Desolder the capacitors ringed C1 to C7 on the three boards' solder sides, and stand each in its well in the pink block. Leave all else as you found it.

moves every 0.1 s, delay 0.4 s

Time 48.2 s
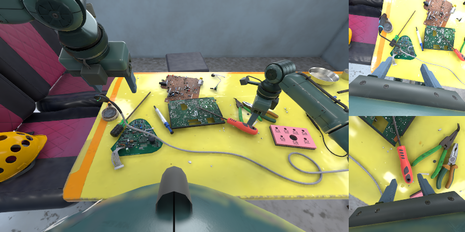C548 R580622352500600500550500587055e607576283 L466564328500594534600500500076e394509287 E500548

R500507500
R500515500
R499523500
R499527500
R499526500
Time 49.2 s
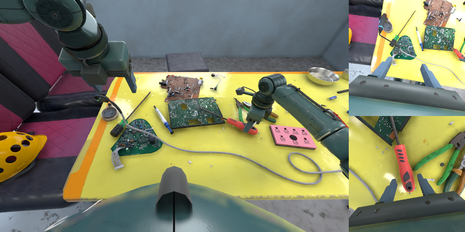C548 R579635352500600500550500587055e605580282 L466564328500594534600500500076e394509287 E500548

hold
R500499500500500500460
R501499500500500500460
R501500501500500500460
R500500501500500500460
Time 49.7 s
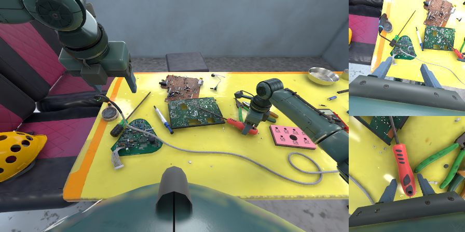C548 R579638352500600500550500587055e604581282 L466564328500594534600500500076e394509287 E500548

R499500500500500500465
hold
hold
hold
R500496500 L504502505501499500500
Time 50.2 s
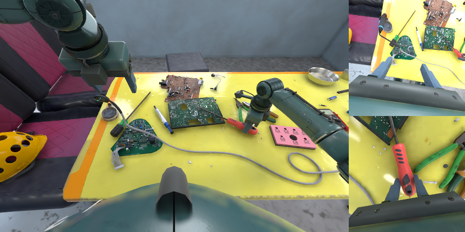C548 R579638352500600500550500587035e604581282 L466564328500594534600500500076e394509287 E500548

R500491500500501500500 L510505511
R500485500500502500500 L517509520502498500500
R500483498499504500500 L523512528504496500500
R499487498499509500500 L528515534505496501500
R497493497498513500500 L530516536505496501500
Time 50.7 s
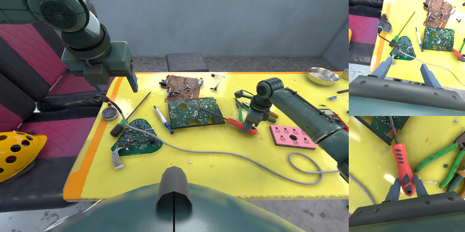C548 R579637352500600500550500587035e604581282 L467564330500594535600500500076e395509288 E500548

R496498495498516500500 L532516537505495500500e540504523
R497500495498517499500 L531517536505495500500
R497501495498518499500 L528521533505496500500
R496501495498518499500 L525527530504498500500
R496501495498517500500 L521534524503499500500
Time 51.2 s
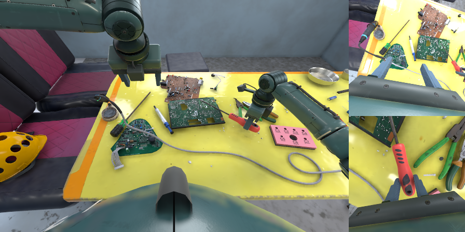C548 R578631351501600498566501576035e604580282 L483573348496591542600501509076e414511302 E500548

R497501495498517500500 L518541519e525523511
R497502495498518499500 L515545517e522525509
R497501495498518499500 L514546516e522528508
R496501495498517499500 L513544514e522527506
R496501495498517499500 L512539512
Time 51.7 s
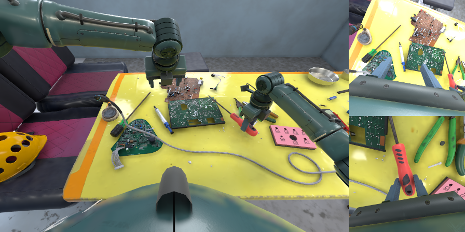C548 R577631348501600494585502553035e603582282 L495587362493588546599501513076e429519309 E500548

R497502495499517500500 L509530509
R497504496499515500500 L505519506
R498508497499510499500 L502509503
R499509499499506499500
R499509499500503500500
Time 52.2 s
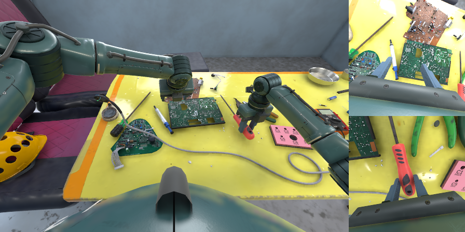C548 R575632345501600490598501519035e601585281 L503611369493588546599501513076e443535313 E500548

R499507500
hold
hold
hold
R501500500
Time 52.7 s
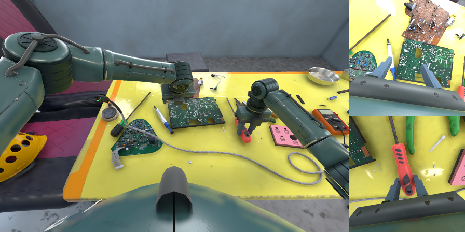C548 R574637344501599489600500507035e599587280 L503613370494588547599500513076e444537313 E500548

R501502500
R500504500
R499504500
R500500500
hold
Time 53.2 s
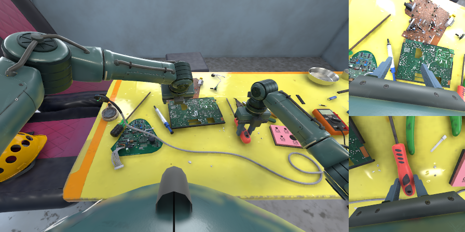C548 R574637344501599489600500508035e599587280 L503613370494588547599500513076e444537313 E500548

hold
hold
hold
hold
R499500500500500500517
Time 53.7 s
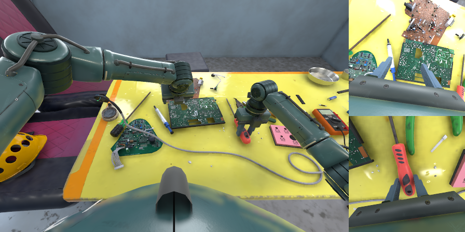C548 R574638344501599489600500508035e599587280 L503613370494588547599500513076e444537313 E500548

hold
hold
hold
hold
R500495500 L500505503
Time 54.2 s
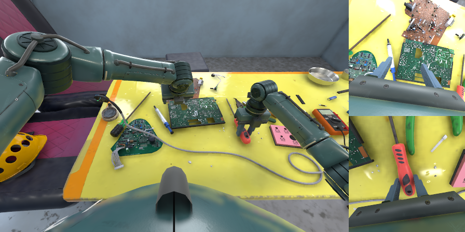C548 R574638344501599489600500508043e599587280 L503613370494588547599500513076e444537313 E500548

R500488500 L500513506
R500477500 L500523511
R500467500500500500492e508488505 L500531516
R500464500502499502500e514483504 L500529514
R499466500504498504500e515486499 L500521510500500500500
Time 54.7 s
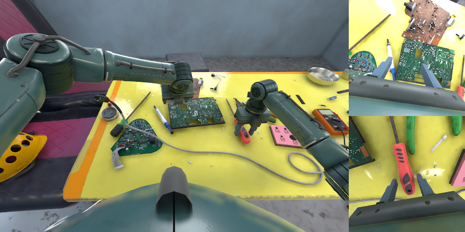C548 R574635345501599490600500508052e600586280 L503616372494588547599500513076e445539313 E500548

R498470500508497507500 L500511506
R497475500511496510500
R497478500513495512500
R497479500513494512500
R496479500513494511500
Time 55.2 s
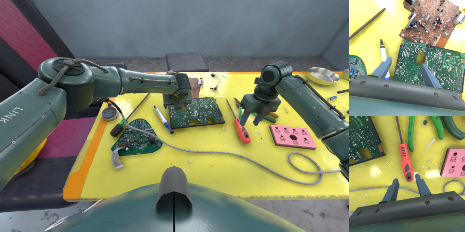C548 R574619345497600495599504510044e605581281 L503627377494588546599501513076e450548312 E500548

R496479500514494511500
R497479500514494512500
R497478500513494512500
R497478500513495512500
R497478499514495512500
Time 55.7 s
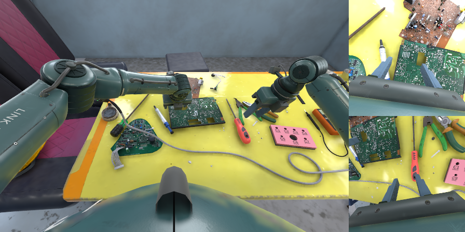C548 R572607345475595517595521523044e613580272 L503628378494588547599500513076e450548312 E500548

R497477499514495512500
R497477499514494511500
R497478499514494511500
R497478498513495512500
R497477498513495512500
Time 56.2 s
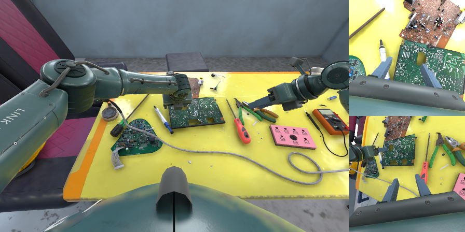C548 R570594344450578538585534541044e619581259 L503628378494588547599500513076e450548312 E500548

R497476498514494512500
R497476498514494512500
R498477497514495511500
R498477497514495511500
R497477497513494512500
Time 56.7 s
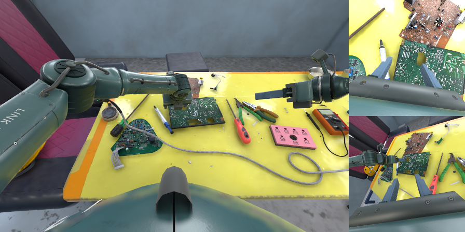C548 R568581344431554548571538559044e618586251 L503628378494588547599500513076e450548312 E500548

R498476497513494512500
R498476496514495512500
R498476496514495511500
R498477496513494511500
R499476496513494512500
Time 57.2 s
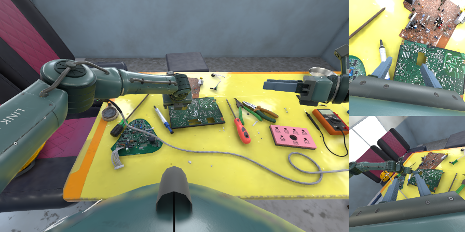C548 R566570342418527550557536574044e613592250 L503628378494588547599500513076e450548312 E500548

R499476496514494512500
R499476495514494512500
R499477495513495512500
R500477495513495512500
R500477494514494511500
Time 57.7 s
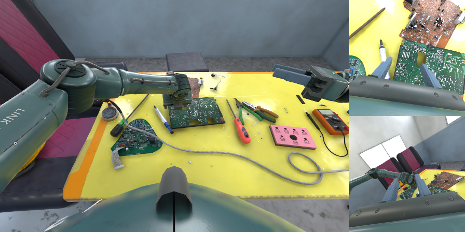C548 R565557340410496544542526587044e604599253 L503628378494588547599500513076e450548312 E500548

R500478495513494511500
R500479495512495510500
R500484496510497508500
R500489497507498506500
hold
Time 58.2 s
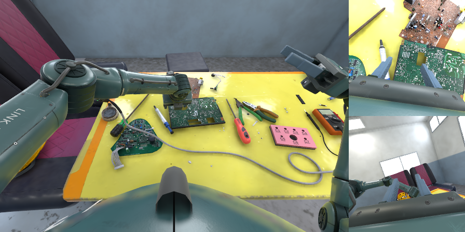C548 R565544337411466529528510596044e594603261 L503628378494588547599500513076e450548312 E500548

R500499500501499501500
R500500500
hold
hold
hold
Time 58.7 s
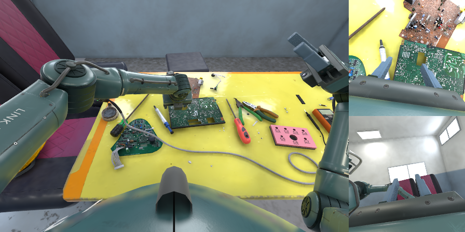C548 R565538336414453520523500597044e588603266 L503628378494588547599500513076e450548312 E500548

hold
hold
hold
L500503502
L501507504
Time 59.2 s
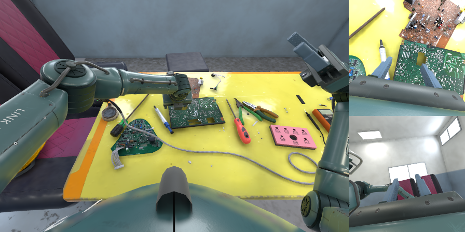C548 R565538336414453519522500598044e588603267 L503628378494588547599500513076e450548312 E500548

L501512507499499500500
L500516509
L500517510
L500515509500500499500
L500512507
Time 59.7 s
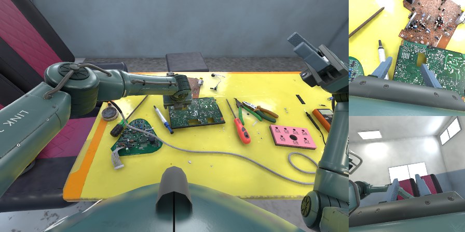C548 R565538336414453519522500598044e588603267 L503630380493588546599500513076e453551311 E500548

L499509505
L500506503
L499504502
L500502501
hold
